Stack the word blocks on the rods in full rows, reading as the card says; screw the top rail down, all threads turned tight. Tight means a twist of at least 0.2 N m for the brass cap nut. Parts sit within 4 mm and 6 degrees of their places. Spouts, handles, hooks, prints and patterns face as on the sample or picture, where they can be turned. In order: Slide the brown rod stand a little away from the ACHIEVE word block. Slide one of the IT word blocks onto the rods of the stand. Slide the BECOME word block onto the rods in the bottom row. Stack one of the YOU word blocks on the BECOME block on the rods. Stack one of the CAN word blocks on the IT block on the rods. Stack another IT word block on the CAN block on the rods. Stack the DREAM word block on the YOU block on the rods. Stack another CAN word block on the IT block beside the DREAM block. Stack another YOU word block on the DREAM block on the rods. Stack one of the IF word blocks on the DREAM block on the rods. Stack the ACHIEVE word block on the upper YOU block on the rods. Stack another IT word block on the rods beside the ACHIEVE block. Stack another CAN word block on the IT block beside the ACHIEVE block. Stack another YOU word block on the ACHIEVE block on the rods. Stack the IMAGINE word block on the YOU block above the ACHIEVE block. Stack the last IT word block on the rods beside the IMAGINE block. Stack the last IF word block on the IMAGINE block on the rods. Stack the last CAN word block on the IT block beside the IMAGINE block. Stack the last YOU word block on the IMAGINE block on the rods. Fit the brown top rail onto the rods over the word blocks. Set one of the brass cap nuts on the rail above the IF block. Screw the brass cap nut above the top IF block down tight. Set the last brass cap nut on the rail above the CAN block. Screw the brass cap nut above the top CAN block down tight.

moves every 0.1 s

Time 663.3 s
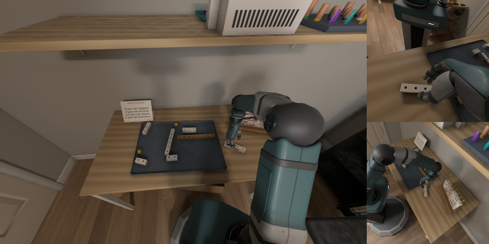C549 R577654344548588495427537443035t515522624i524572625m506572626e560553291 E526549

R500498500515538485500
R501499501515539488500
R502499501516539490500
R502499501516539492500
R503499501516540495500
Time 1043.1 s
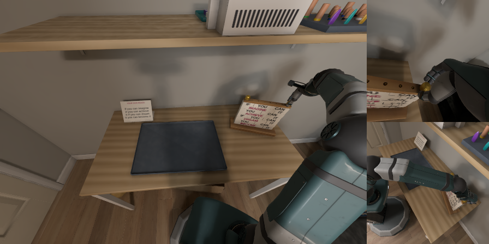C549 R646609378499600508564495577030t515524624i521569625m504569625e581549277 E526549

R498500501492481487500
R498500501493482487500
R498500500493482487500
R498500500493482487500
R498501500492482487500
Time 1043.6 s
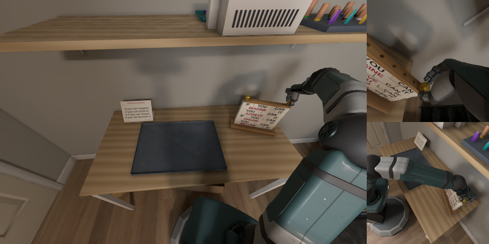C549 R646609378521598498533495594030t515524624i521569625m504569625e580549278 E526549

R498501500493483488500
R498500500494486490500
R499500500496492494500
R500500500
hold
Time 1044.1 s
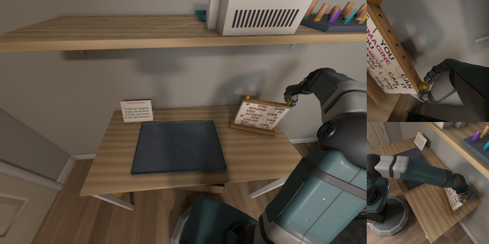C549 R646609378536593495513500599030t515524624i521569625m504569625e579549278 E526549

hold
Rt500505500i500496500m500495500
R500500500500500500500t500511500i500490500m500489500
Ri500490500
Rt500498500i500497500m500495500
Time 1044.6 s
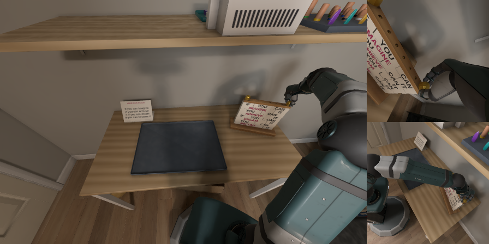C549 R646609378536593495514500599020t515528625i521564626m504562626e579549278 E526549

Rt500506498i500496499m500499499
Rt502521493i499488496m500495497
Rt503533486i499481492m501491495
Rt504535485i499478491m501489495
Ri499477491m501488495
hold
Rt504534485
hold
hold
Rt503533486i500479491
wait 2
R501500500501504504500
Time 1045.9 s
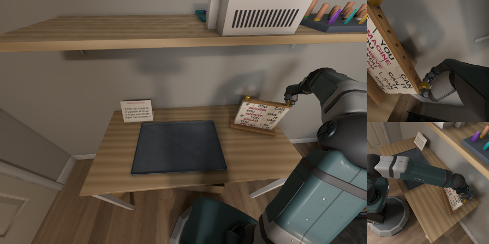C549 R646609378535594495514500599017t515530624i522562625m504561625e579549278 E526549

R502500501502509508500
R502500501502511509500t503532486i498480492m500490495
R502500500502511509500
R502500500503512509500
R503499500503513509500t507532487
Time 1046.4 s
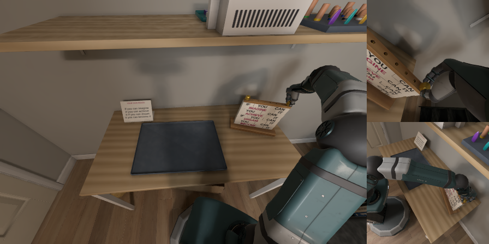C549 R646609378520598494532499595017t512530624i520562625m503561625e581550279 E526549

R504499499503513509500t509533486m501489496
R504499499504514509500
R504499498505514509500
R503500498505514509500
R503500498505514508500t511532487i500482493m501489496
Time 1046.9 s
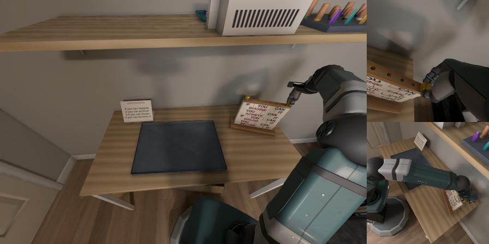C549 R646609378502600499555499583017t510530624i520561625m504562625e582551280 E526549

R503500498506514508500t512532487
R503500498506514508500t513532487
R502500498506514508500
R502500498507514507500t514530488
R502500498507513507500
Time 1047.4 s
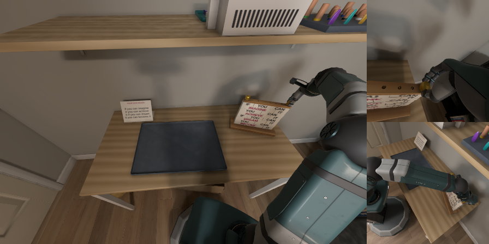C549 R646609378491599510572499569016t509531623i523561625m504562625e582550278 E526549

R502500498507513507500t516529489
R502500498508513506500
R501500498508512506500t517528489i497483493m500490496
R501501498508511505500t518528489
R501501499505507504500
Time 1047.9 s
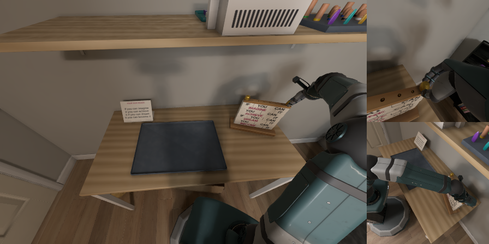C549 R647609377484595526585499553016t509531623i523562625m503562625e580548275 E526549

Rt519528489
hold
hold
R500500501500500500500
Rt518529488i497481492
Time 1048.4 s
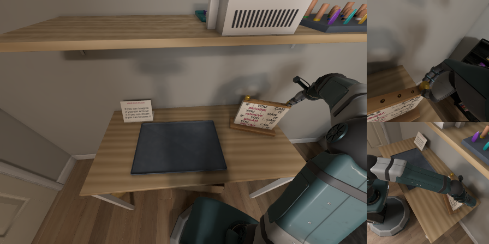C549 R647609377484595528586500551016t511531624i522563625m503561625e580547275 E526549

hold
hold
Rt512518495i499488496m501494498
Rt501503500i501498500m500499500
Rt499498500i501501500m500502500
Rt500497500i501503500m500504500
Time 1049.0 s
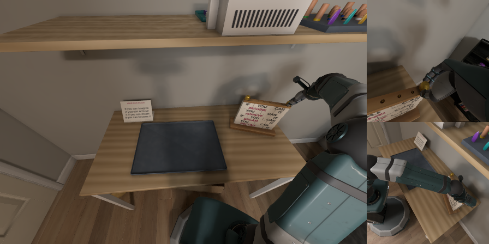C549 R647609377484595528586500550019t510529624i522564626m503562625e580547275 E526549

Rt502494500i500507500m500508500
Rt504494500i500507500m501508500
Rt504497500i499503500m501504500
hold
Rt502501500
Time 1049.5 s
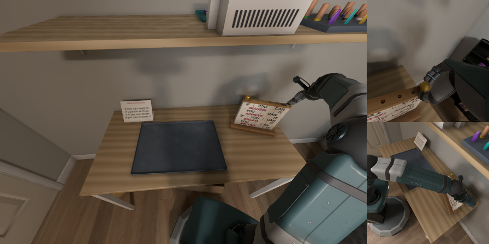C549 R647609377484595528586500550032t514523624i521570626m504570625e580548275 E526549

Ri500499500
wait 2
R499500501497493495500
R499499502493486491500
R498499502490481488500
R498500502489480488500
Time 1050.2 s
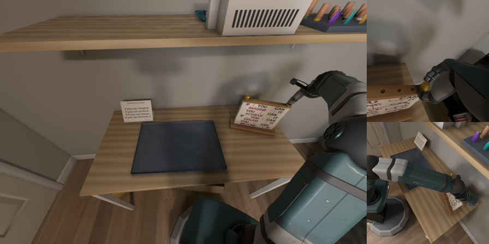C549 R647609378492599515574496567031t515524624i521569626m504569625e580548276 E526549

R498500502490480488500
R498500503490480488500
R498500502490480488500
R498500502490480488500
R498500501491481489500
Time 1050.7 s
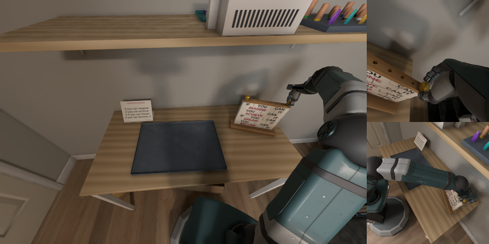C549 R647609378509600499547497588031t515524624i521569626m504569625e581550279 E526549

R498500501492484491500
R498500500496490494500
R499500500
R500499500500500500500
hold
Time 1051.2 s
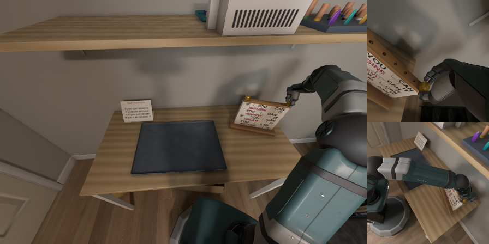C549 R646609378519598494533500594031t515524624i521569626m504569625e581550279 E526549

hold
Rt500505500i500493500m500494500
Rt500511500i500488500m500488500
Rt500511500i500494500
Rt500498500i500499499m500495500
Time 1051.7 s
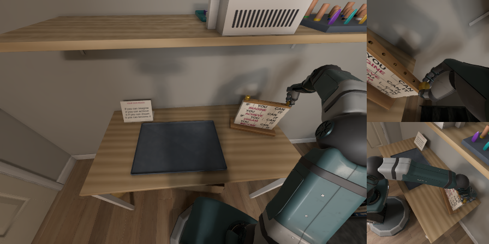C549 R646609378519598494533500594020t515528625i521564626m503561626e581551280 E526549

Rt501507497i499492497m501499498
R500501500t502520493i499483495m501495497
Rt502526491i499481494m501493496
Rt502526491i499481493
Rt503527490i499480492m500492497
Rt503531488i499478491m500491496
Rt504534486i498476490m501490496
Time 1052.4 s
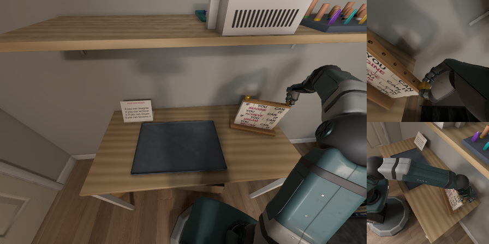C549 R646609378519598494533500594017t515529624i523562626m504560625e581551280 E526549

Rt504535485i497475489
Rt504534485
Rt504533486i501476490
hold
Rt503530488i498478491m500491496
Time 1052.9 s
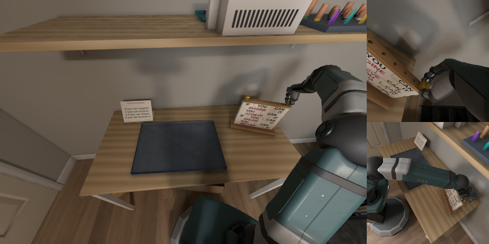C549 R646609378519598494533500594015t515530624i528559625m504561625e581551280 E526549

R500500500501503503500t503529489i492483493
R501500500502507505500t503528489i492484493
R503500499502509506500t505527490i496483493
R504500499503510507500t506526490i498483493
R504500499503511507500
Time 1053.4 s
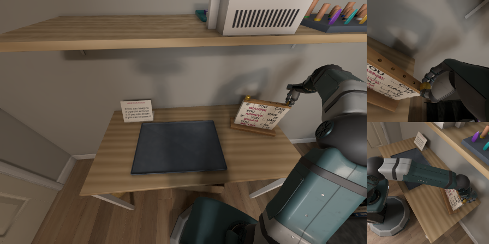C549 R646609378510599495544500590016t513530624i523559625m503562625e582551280 E526549

R503500499503511507500i497484494m502491496
R504500498504511506500t508526491
R504500498504511506500
R504500498504511506500t510526490m501489496
R504500498504511506500
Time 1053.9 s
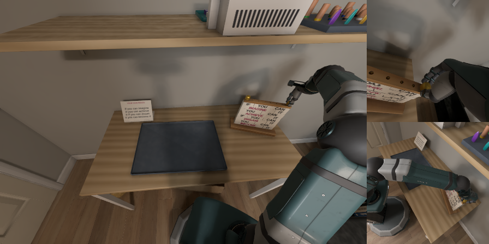C549 R646609378499600502560500580016t511530624i524558625m504563625e582551279 E526549

R504500497505511506500
R504500497505511506500
R504500497505511506500t512526490i496484493
R503501497505510505500
R503500497503507503500t514526490
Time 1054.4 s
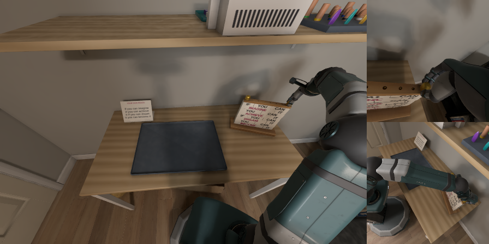C549 R646609378491599510572500570016t510530624i522559626m505563625e582550278 E526549

R503500497501503502500
Rt515527490
hold
hold
R500500500500500500500t515528489
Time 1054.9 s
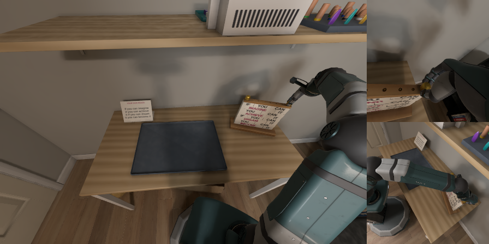C549 R646609378489599512574500567017t511530624i521560626m505563625e582550278 E526549

hold
R501500499
hold
Rt510518495i499489496m500493498
Rt501503500i500498500m500499500
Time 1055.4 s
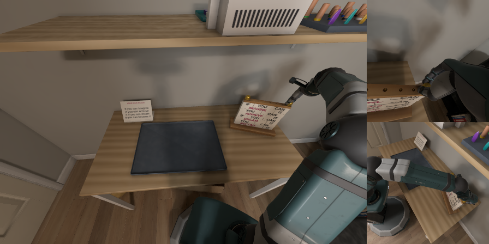C549 R646609378490599512574499568014t521533624i521559625m504563625e581550278 E526549

Rt491495500i500503500m500502500
Rt491491500i500506500m500504500
Rt491490500i500511500m500507500
Rt496493500i500510500m500507500
Rt499497500i500506500m500503500
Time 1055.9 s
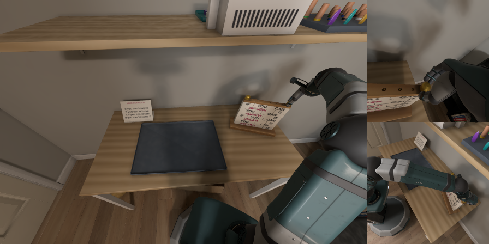C549 R646609378489599512574500567033t513522624i521570626m504571625e581550278 E526549

Rt502501500i500501500
Rm500498500
Rm500499500
Ri500499500
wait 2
R500500500497492495500
R499500500493483490500
R499500501491479487500
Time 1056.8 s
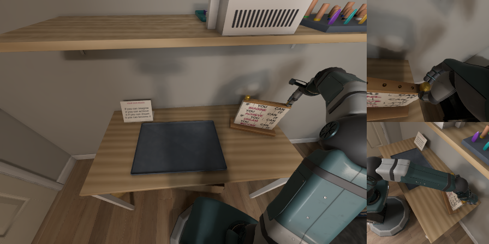C549 R646609378493599509569498572031t515524624i521569626m504569625e581550278 E526549

R498500501491478487500
R498500501491479488500
R498500501492482489500
R499500501495489493500
hold
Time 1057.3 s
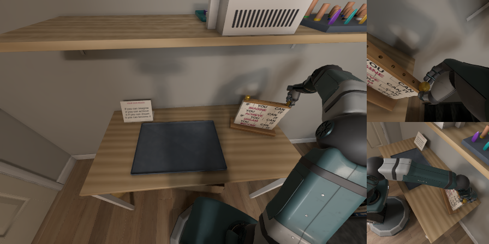C549 R647609378515599494538500593031t515524624i521569626m504569625e581551280 E526549

hold
R500500500500500500500
hold
Rt500505500i500493500m500494500
Rt500511500i500489500m500488500
Ri500494500
Rt500498500m500494500
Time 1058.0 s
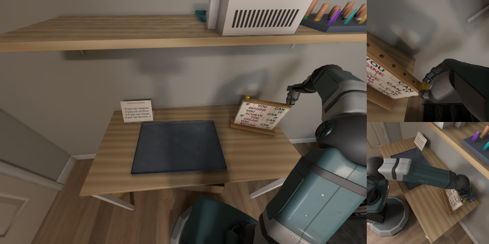C549 R646609378515599494537500593020t515528625i521563626m504562626e581551280 E526549

Rt501507498i500493498m500499499
Rt503521493i499484494m500495496
Rt504533487i499478491m501491495
Rt504536485i498476490m501489495
Ri498475489
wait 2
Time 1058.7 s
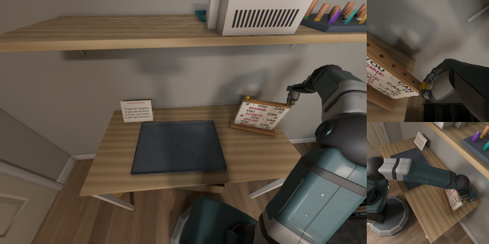C549 R646609378515599494537500593017t514529624i520562626m504560625e581551280 E526549

Rt505534486i500476490
Rt504533486i499477490m500491496
Rt504531487i499478491
Rt504530488m500492496
hold
Rt504529489i498479492
R499500500500501500500
R500500500501504502500m501494497
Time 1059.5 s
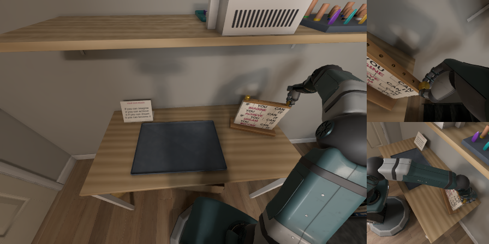C549 R647609378515599494538500593017t515529624i521562626m504559624e581551280 E526549

R500500500502507505500
R501500500502509506500
R501500500503509506500t504528489
R501500500503510506500
R501500499503510506500
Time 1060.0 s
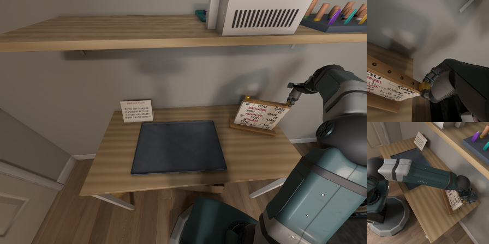C549 R647609378505600497551500586017t512529624i521562626m504560624e582551280 E526549

R501500499504510506500t507529489m500492497
R501500499504510505500
R501500499504510505500
R502500499504510505500t509529489i499479491
R502500499504510505500
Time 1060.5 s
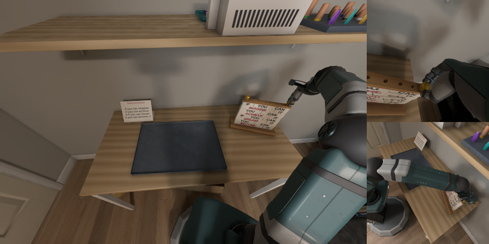C549 R647609378496600504564499577017t510529624i521561626m504561625e582551279 E526549

R501500499504509505500
R501500499503506503500t511529489i498480492
hold
hold
Rt513529489
hold
R501500499
hold
R502500499t514529489
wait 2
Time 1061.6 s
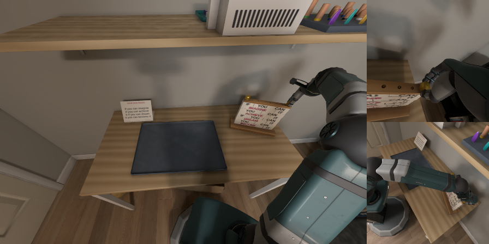C549 R647609378491599509571499570017t511529624i522561626m504561625e582550278 E526549

Rt511522493i498485494m501494498
Rt503508498i499495498m500498499
Rt499499500i500501500m500501500
Rt500497500i500503500m500503500
Rt500495500i500505500m500505500
Rt503495500i500508499m500507500
R500500499t503497500
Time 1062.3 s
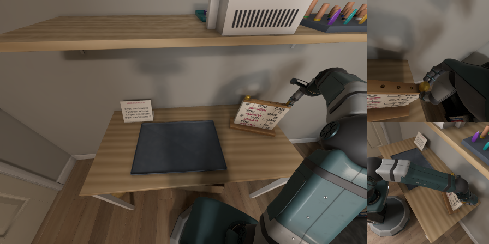C549 R647609377491599510572499570030t512523624i522568625m504568625e582550278 E526549

Rt503500501i500503500
Rt502501500i499500500
hold
Rt501501500
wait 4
R499500501
hold
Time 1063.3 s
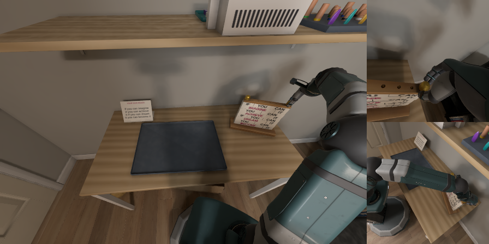C549 R647609377491599510572499570030t515524624i521570625m504569625e582550278 E526549

hold
hold
R499500500497492495500
R499500501493485491500
R498500502492481488500
R498500502492480488500
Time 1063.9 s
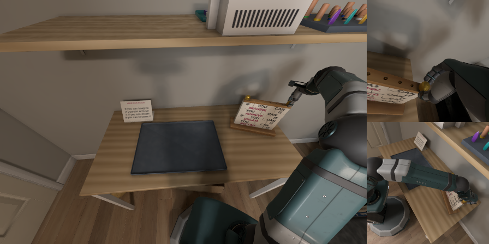C549 R647610378501600502558498581030t515524624i521570625m504569625e582551279 E526549

R497499501492481489500
R497500501493483490500
R498500501496490494500
hold
hold
